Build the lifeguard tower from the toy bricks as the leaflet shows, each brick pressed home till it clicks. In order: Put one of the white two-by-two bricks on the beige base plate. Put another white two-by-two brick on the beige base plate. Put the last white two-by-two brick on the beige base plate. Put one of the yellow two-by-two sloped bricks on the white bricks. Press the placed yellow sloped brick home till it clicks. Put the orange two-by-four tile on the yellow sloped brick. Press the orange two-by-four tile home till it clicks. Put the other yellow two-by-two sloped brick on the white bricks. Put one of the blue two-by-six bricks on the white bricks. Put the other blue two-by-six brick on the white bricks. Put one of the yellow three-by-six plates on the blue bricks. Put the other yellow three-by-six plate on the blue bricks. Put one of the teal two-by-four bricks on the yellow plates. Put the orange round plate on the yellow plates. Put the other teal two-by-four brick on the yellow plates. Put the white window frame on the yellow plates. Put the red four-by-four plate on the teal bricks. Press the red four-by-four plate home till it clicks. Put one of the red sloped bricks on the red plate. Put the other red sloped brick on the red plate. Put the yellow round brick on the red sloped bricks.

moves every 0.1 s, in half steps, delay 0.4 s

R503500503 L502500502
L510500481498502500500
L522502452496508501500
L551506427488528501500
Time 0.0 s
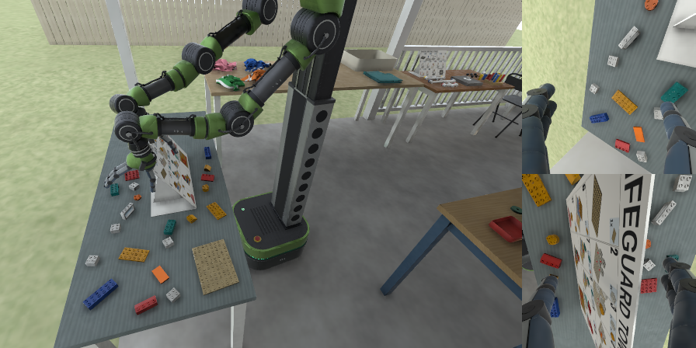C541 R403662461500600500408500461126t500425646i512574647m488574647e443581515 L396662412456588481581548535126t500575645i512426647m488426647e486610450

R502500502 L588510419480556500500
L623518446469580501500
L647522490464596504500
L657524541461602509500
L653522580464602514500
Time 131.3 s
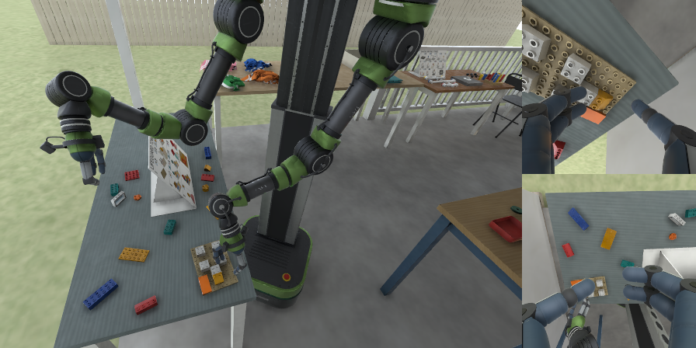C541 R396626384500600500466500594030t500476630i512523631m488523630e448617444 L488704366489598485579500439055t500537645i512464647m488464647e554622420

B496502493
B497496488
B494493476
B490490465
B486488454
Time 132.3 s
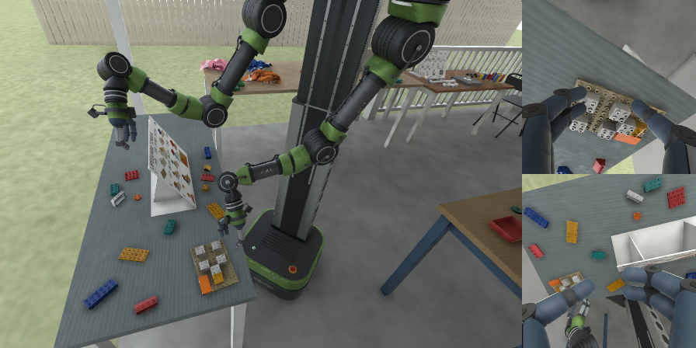C541 R398626427500600500484500599030t500476630i512523631m488523630e460616478 L484704393486598487566500425055t500537645i512464647m488464647e559621434

B475478417
B475479417
B476479419
B477480423
B479481428
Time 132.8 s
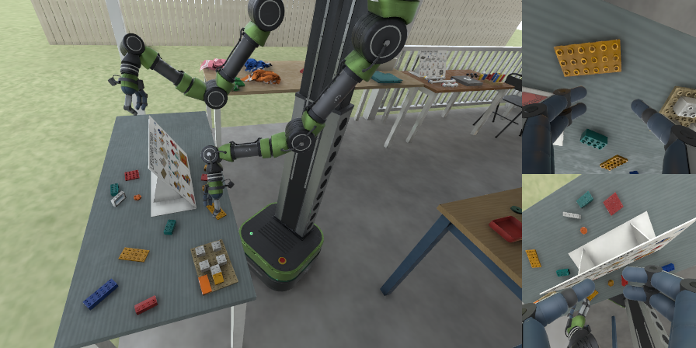C541 R385626487500600500510500599030t500476630i512523631m488523630e459616520 L460704432483598491545500411055t500537645i512464647m488464647e543621451

B481483434
B483484442
B486487452
B489490463
B493493474
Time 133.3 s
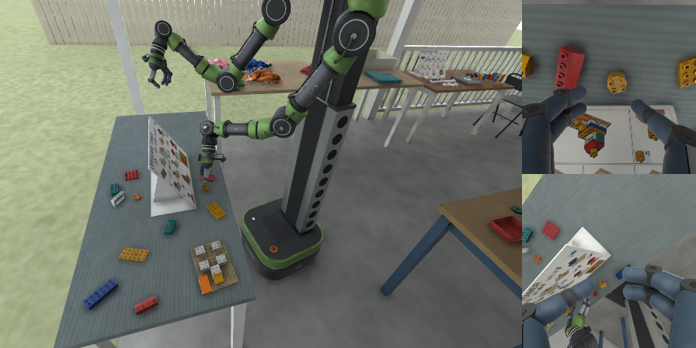C541 R390626553500600499538500593030t500476630i512523631m488523630e470616564 L446704479481598496518499402055t500537645i512464647m488464647e531621474

B496496486
hold
L502502498
hold
hold
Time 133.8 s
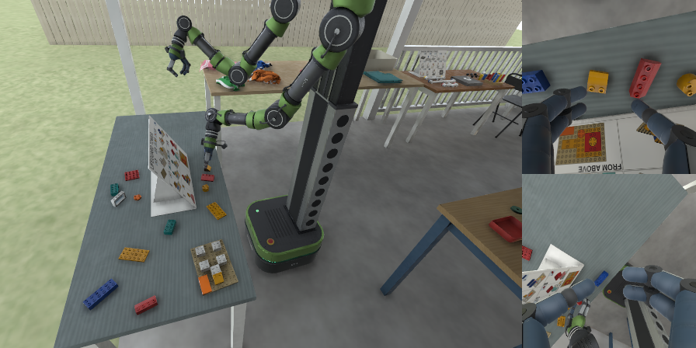C541 R401626589500600499552501585030t500476630i512523631m488523630e481616587 L445704507481598499502499400055t500537645i512464647m488464647e528621488

hold
L501522512500506500500
L498542519500512500500
L498544519500512500500
L499530513
